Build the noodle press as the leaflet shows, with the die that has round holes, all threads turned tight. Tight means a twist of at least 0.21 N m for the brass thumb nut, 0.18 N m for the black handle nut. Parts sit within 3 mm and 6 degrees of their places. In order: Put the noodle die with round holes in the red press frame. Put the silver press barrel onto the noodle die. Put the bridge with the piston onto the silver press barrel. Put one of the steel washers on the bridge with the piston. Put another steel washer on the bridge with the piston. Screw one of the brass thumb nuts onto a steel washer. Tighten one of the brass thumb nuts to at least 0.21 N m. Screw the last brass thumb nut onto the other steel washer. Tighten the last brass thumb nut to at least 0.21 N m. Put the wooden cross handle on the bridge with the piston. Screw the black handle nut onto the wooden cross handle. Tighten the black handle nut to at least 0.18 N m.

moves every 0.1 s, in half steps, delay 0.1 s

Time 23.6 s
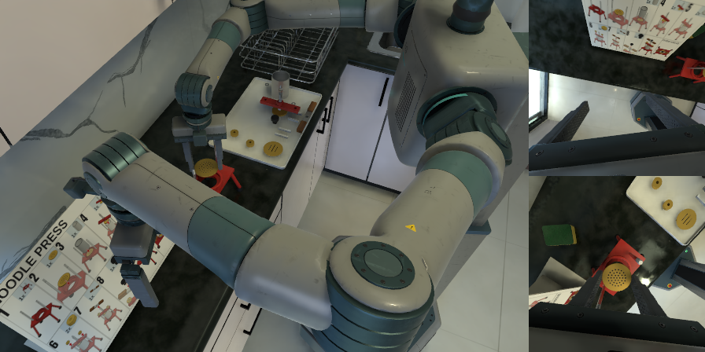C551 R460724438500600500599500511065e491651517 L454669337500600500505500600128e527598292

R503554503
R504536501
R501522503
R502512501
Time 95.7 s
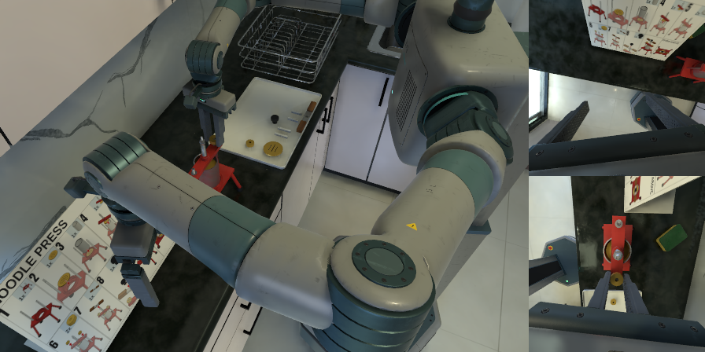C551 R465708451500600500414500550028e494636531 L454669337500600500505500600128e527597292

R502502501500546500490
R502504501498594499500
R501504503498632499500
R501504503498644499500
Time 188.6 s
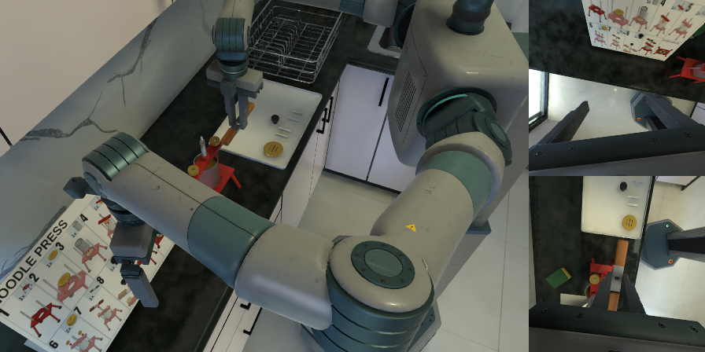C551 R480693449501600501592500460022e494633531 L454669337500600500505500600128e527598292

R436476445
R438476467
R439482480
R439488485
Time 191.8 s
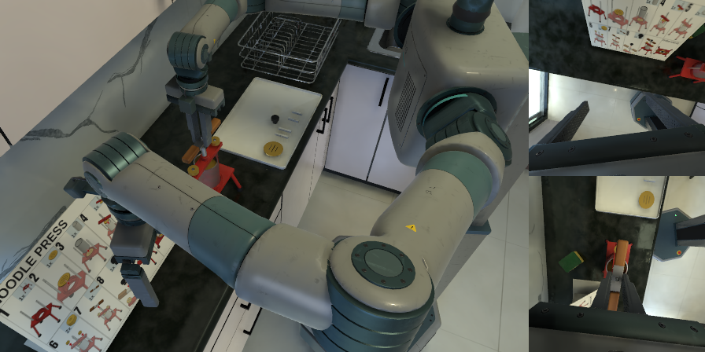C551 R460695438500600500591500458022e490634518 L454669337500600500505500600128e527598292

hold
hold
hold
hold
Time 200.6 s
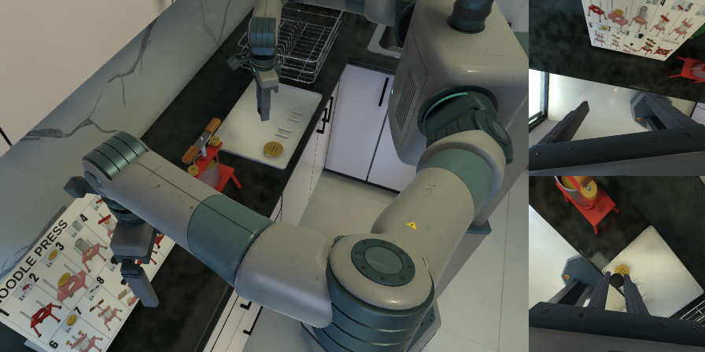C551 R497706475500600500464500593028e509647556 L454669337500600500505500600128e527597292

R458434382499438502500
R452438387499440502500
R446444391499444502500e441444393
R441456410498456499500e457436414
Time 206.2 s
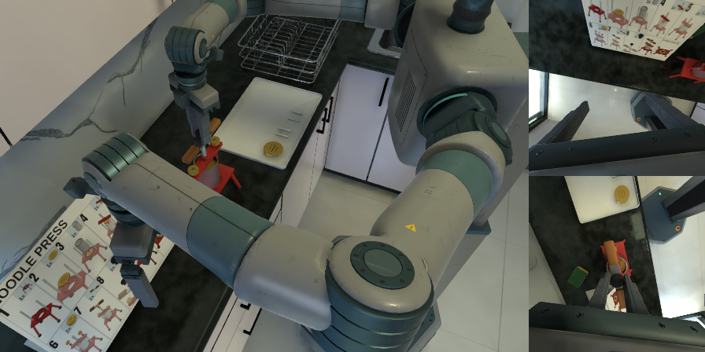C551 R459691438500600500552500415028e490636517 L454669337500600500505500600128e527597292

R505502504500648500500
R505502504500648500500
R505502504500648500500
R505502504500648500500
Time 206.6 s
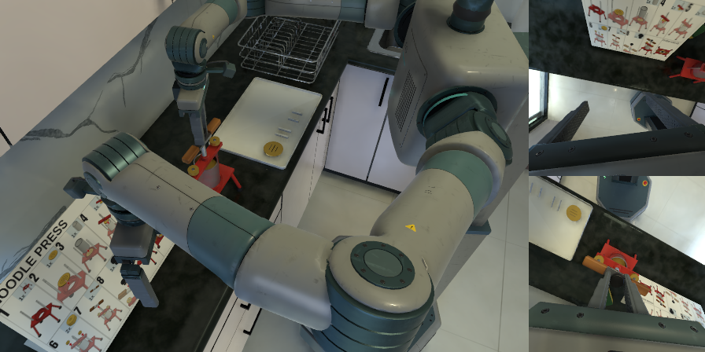C551 R459691438500600500472500404028e490637517 L454669337500600500505500600128e527597292

R505502504500650500500
R505502504500650500500
R505502504500648500500
R505502504500614500500
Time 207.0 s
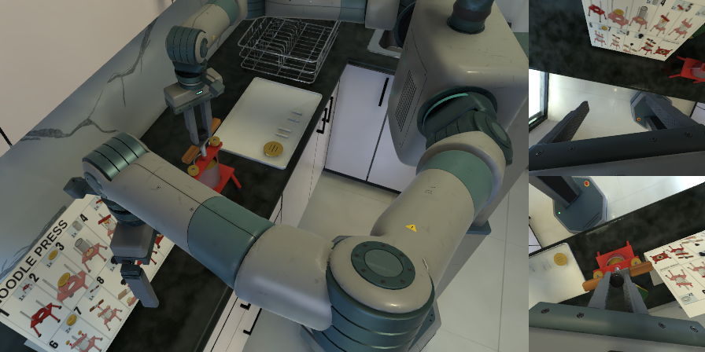C551 R459691439500600500410500456028e490638517 L454669337500600500505500600128e527597292

R506502502500570500500
hold
hold
hold
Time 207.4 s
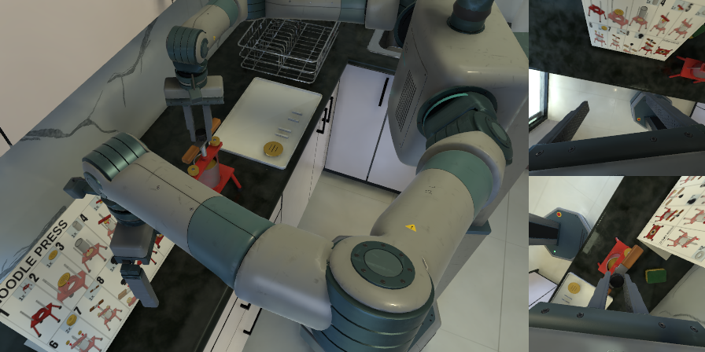C551 R460691439500600500400500495028e490639517 L454669337500600500505500600128e527597292

hold
R505502504500500500510
R505502504500500500507
hold
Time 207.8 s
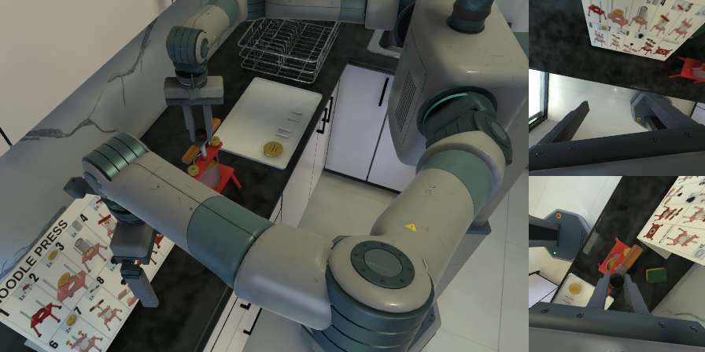C551 R460692439500600500400500495038e490639517 L454669337500600500505500600128e527597292

hold
R502496501
R502486501
R504480501500486500500e498470499
R504480501500444500500e499452504
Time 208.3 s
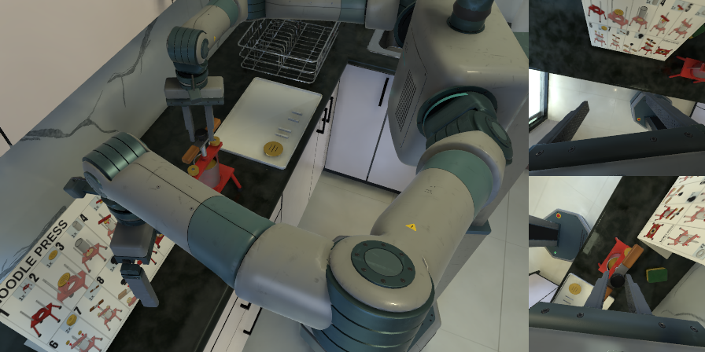C551 R460692439500600500400500496035e490639517 L454669337500600500505500600128e527597292

R503488503500400500500
R501494503500370500500
R501498503500358500500
R502498501500356500500
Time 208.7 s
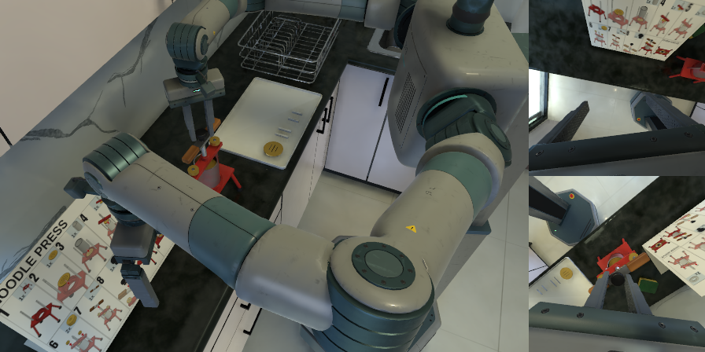C551 R460689439500600500411500454035e490633518 L454669337500600500505500600128e527598292

R502498501500354500500
R504498501500354500500
R504498501500352500500
R504498501500354500500
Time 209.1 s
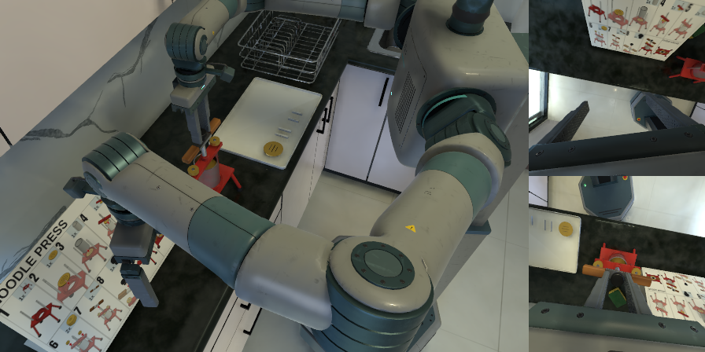C551 R460689439500600500484500401035e490632517 L454669337500600500505500600128e527598292

R502498501500354500500
R502498501500354500500
R501498503500354500500
R503498503500352500500
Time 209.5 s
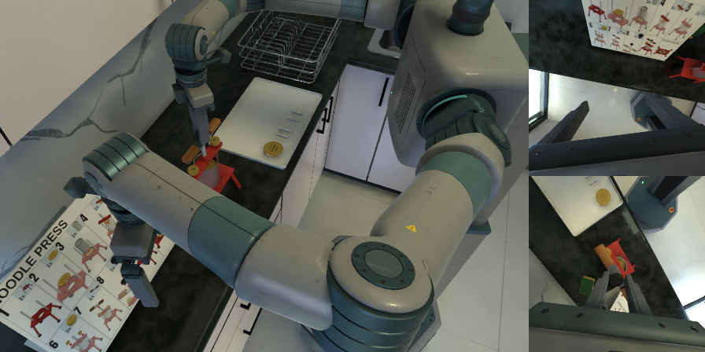C551 R460689438500600501554500416035e490632517 L454669337500600500505500600128e527598292

R503498503500354500500
R504498501500354500500
R504498501500354500500
R504498501500352500500
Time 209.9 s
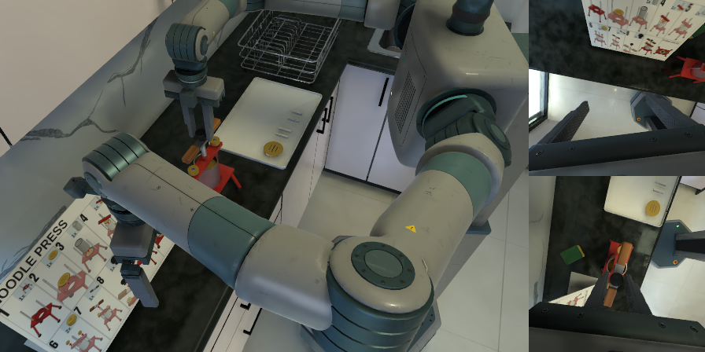C551 R460689439500600501599500483035e490632517 L454669337500600500505500600128e527598292

R503498503500352500500
R503498503500354500500
R503498503500354500500
R504498501500354500500
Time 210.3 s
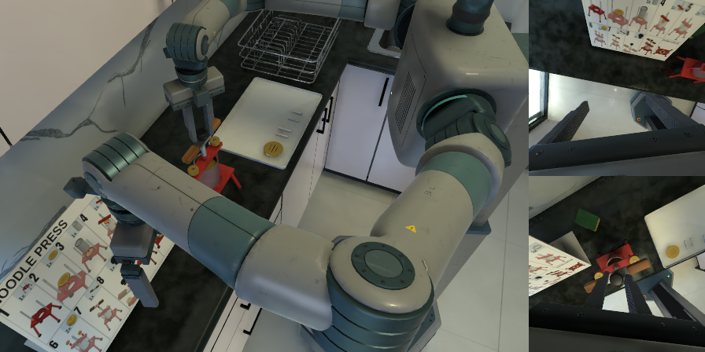C551 R460689439499600500579500562035e490632518 L454669337500600500505500600128e527598292

R504498501500354500500
R504498501500354500500
R501498503500354500500
R501498503500354500500
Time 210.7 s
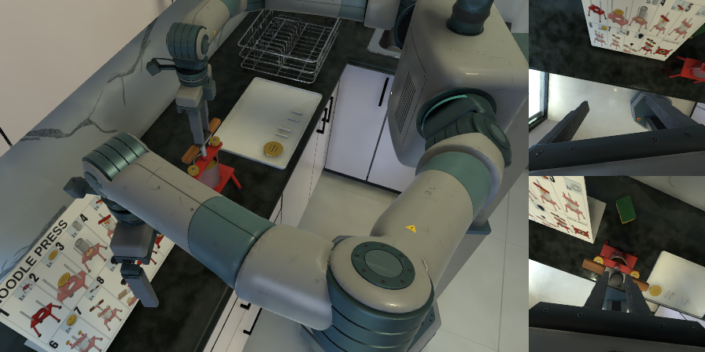C551 R460689438500600500507500600035e490632518 L454669337500600500505500600128e527598292

R501498503502354501500
R504498501502358501500
R504498501502394501500
R504498501500440500500
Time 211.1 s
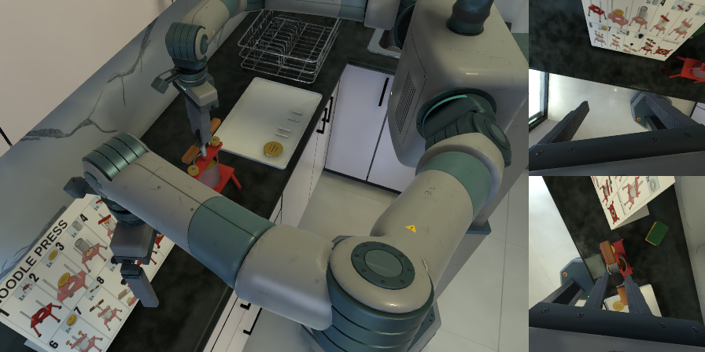C551 R460689439500600500432500573035e490632518 L454669337500600500505500600128e527598292

hold
hold
hold
hold
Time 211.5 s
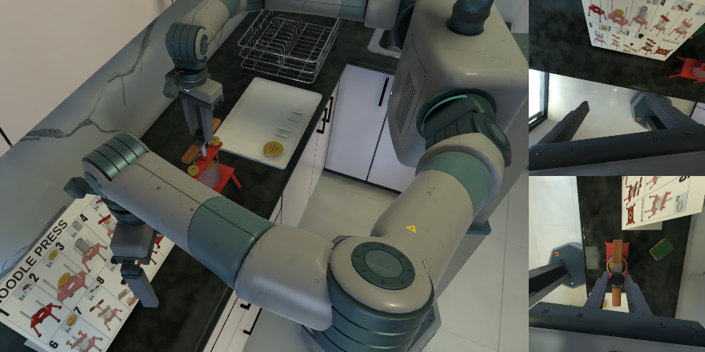C551 R460689438500600500415500553035e490632518 L454669337500600500505500600128e527598292

R503498503500500500465
hold
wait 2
R504498501500520500500
R504498501500564500500
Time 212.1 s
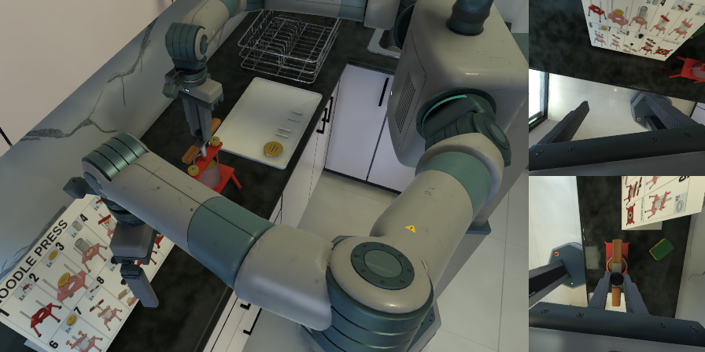C551 R460689439500600500415500553028e490632518 L454669337500600500505500600128e527598292

R504498501500608500500
R504498501500634500500
R504498501500644500500
R503498503500646500500
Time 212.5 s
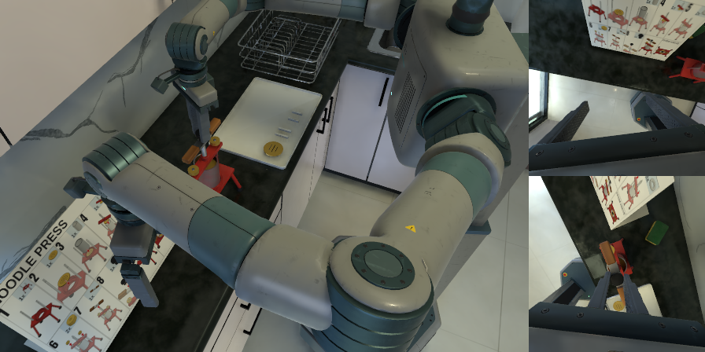C551 R460689438500600500457500590028e490632518 L454669337500600500505500600128e527598292

R503498503500646500500
R503498503500646500500
R503498503500646500500
R503498503500648500500
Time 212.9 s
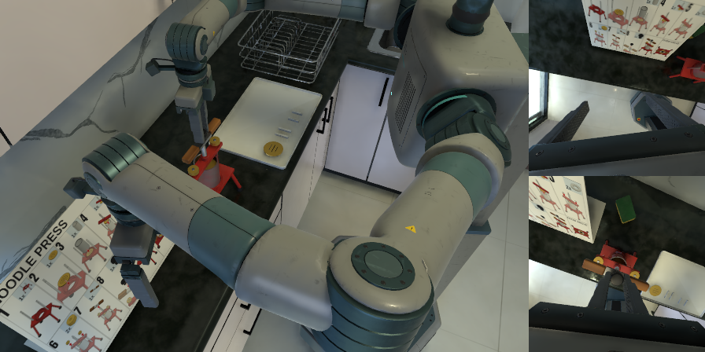C551 R460689438500600500538500593028e490632518 L454669337500600500505500600128e527598292

R503500503500648500500
R503500503500646500500
R505500504500646500500
R505500504500646500500
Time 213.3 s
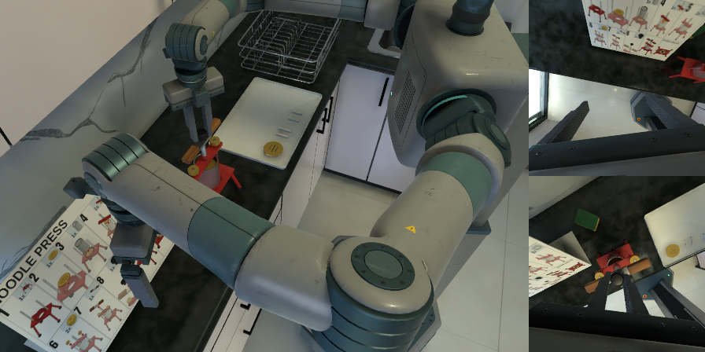C551 R460689438500600500590500544028e490632517 L454669337500600500505500600128e527598292

R505500504500648500500
R505500504500646500500
R505500504500646500500
R505500504500646500500
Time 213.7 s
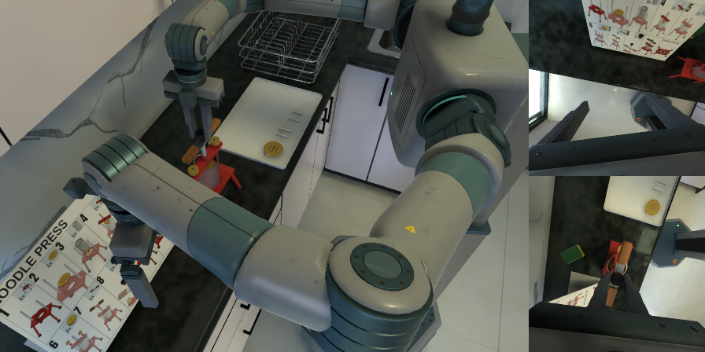C551 R459689438500600500589500453028e490633517 L454669337500600500505500600128e527598292

R505500504500648500500
R505500504500648500500
R507500505500646500500
R507500505500646500500
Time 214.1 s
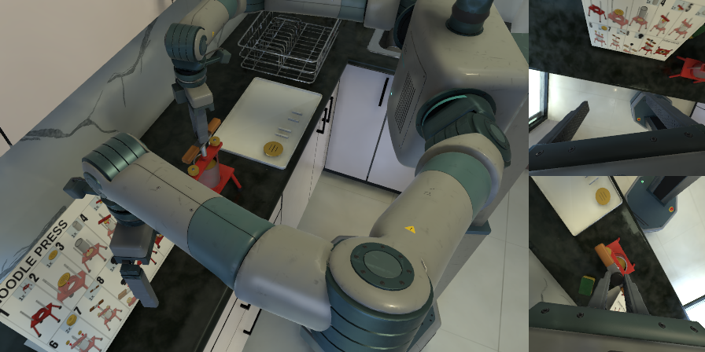C551 R459690438500600500535500406028e490633517 L454669337500600500505500600128e527598292

R507500503500646500500
R506500502500646500500
R506500502498646499500
R506500502498646499500
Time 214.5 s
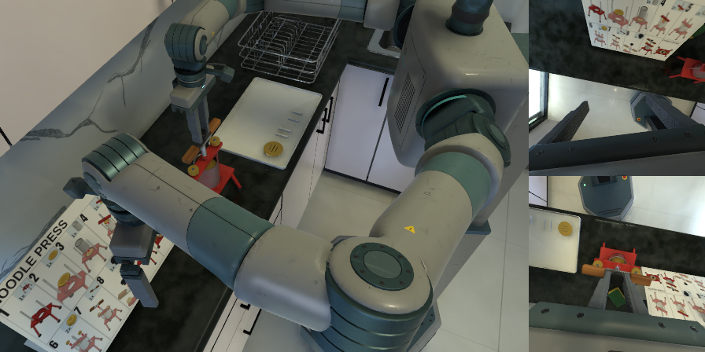C551 R459690438500600500454500411028e490633518 L454669337500600500505500600128e527598292

R506500502498646499500
R506500502500636500500
R506500502500596500500
R506500502500552500500
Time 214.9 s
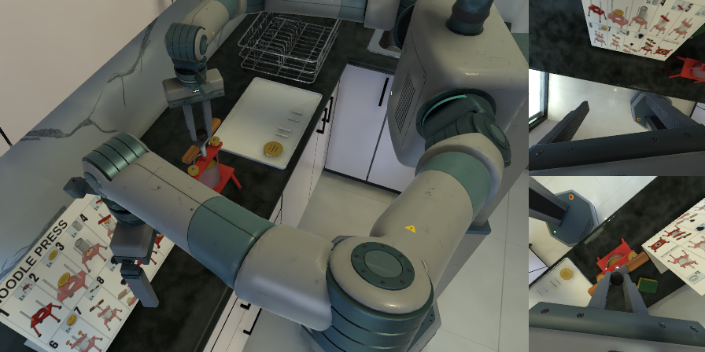C551 R460690439500600500404500473028e490634518 L454669337500600500505500600128e527598292

hold
hold
hold
R506500502500500500510
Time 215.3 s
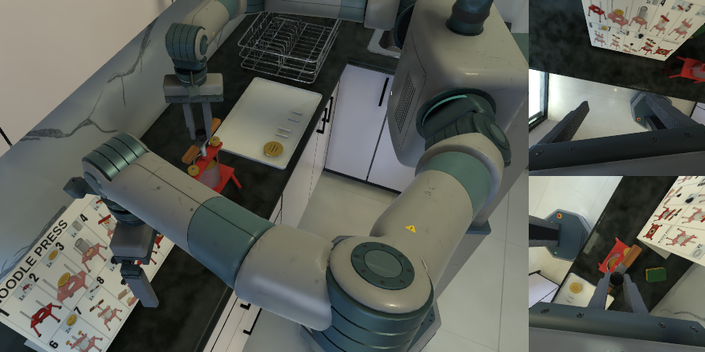C551 R460690439500600500400500496028e490634518 L454669337500600500505500600128e527598292

R506500502500500500507
R504500501500498500500
R502498501500470500500
R501496503500426500500
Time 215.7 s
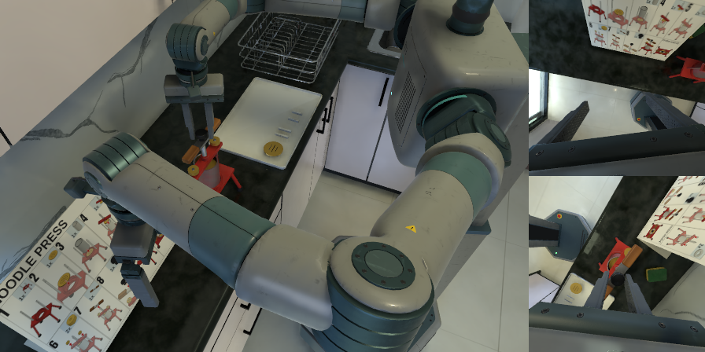C551 R460690439500600500400500496035e490634518 L454669337500600500505500600128e527598292

R501496503500384500500
R503496503500362500500
R504498501500356500500
R504498501500354500500
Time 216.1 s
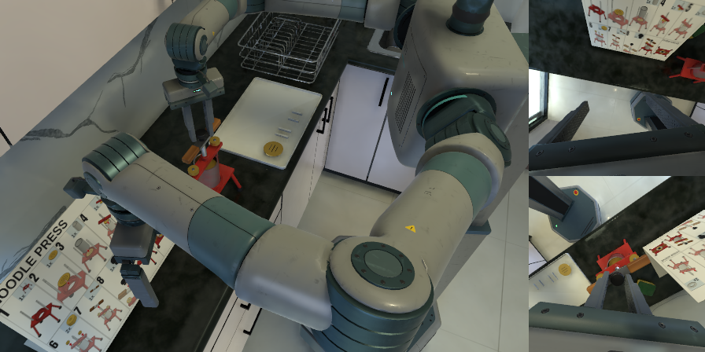C551 R460690439500600500415500447035e490633517 L454669337500600500505500600128e527598292

R504498501498354499500
R501498503498352499500
R501498503498352499500
R503498503499352502500
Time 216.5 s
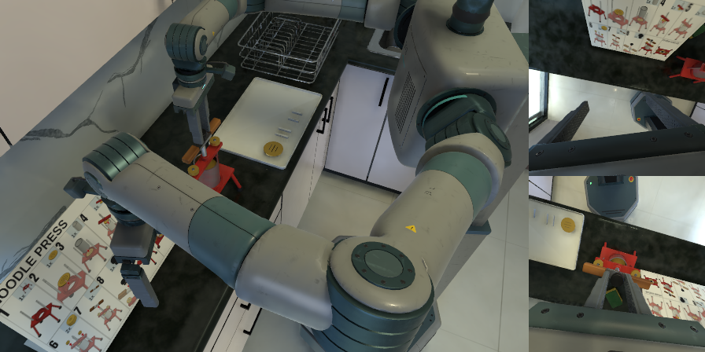C551 R460689438501600500493500400035e490633517 L454669337500600500505500600128e527598292

R504498501499354502500
R504498501499354502500
R502498501500354500500
R501498503500354500500
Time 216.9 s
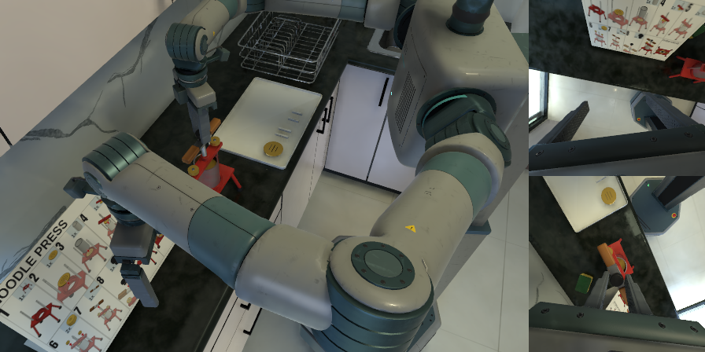C551 R460690439500600500561500421035e490633518 L454669337500600500505500600128e527598292

R501498503500354500500
R503498503500354500500
R504498501500352500500
R504498501500352500500
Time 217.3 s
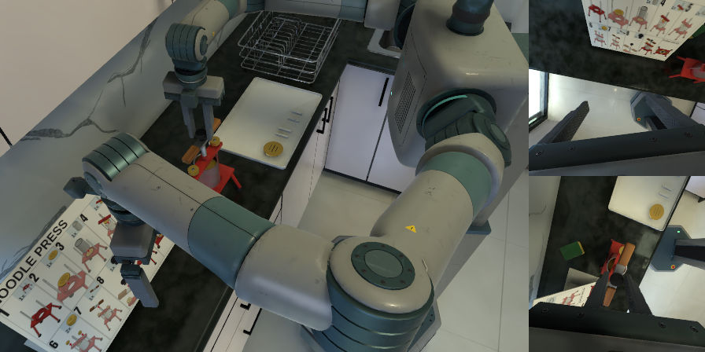C551 R460690439500600500600500502035e490633517 L454669337500600500505500600128e527598292

R504498501500352500500
R504498501500354500500
R501498503500354500500
R501498503500354500500
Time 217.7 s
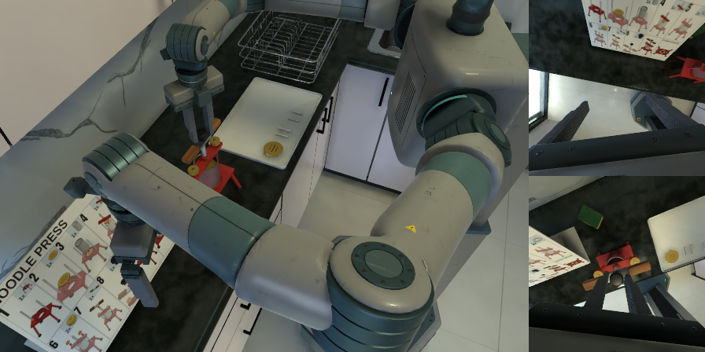C551 R460690438500600500573500569035e490633518 L454669337500600500505500600128e527598292

R501498503500354500500
R503498503500354500500
R504498501500354500500
R504498501500352500500
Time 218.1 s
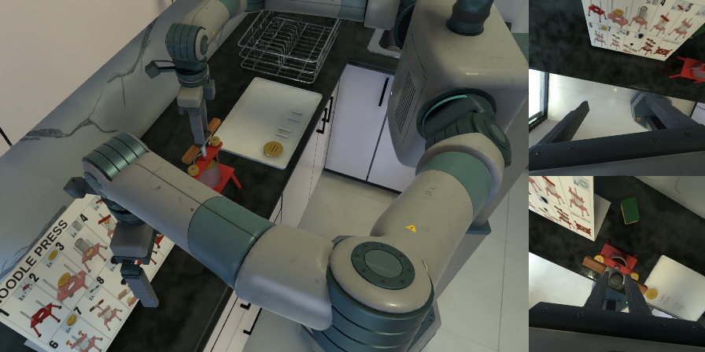C551 R460690439500600500498500600035e490633518 L454669337500600500505500600128e527598292

R504498501500352500500
R503498503500370500500
R503498503500414500500
hold
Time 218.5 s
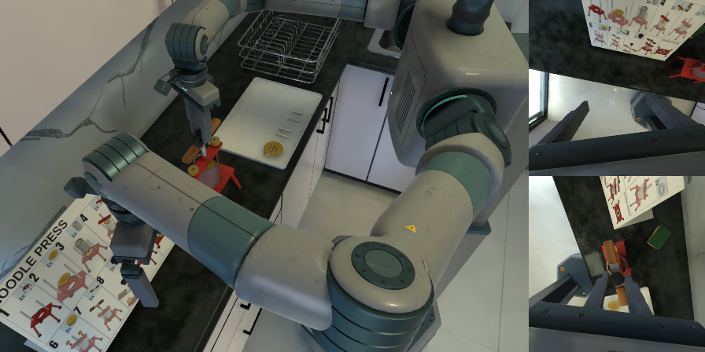C551 R460690438500600500425500567035e490633518 L454669337500600500505500600128e527598292

hold
hold
hold
R502498501499500502465
